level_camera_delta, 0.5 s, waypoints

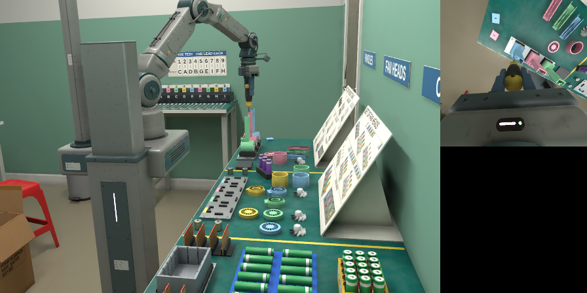R 122 232 1891, 1 100 1, 37 0 -93, 31. Base. Camera 1285, -1 24 97, 100 4 0

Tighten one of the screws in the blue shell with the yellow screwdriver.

R499503497499597500469 B500500500
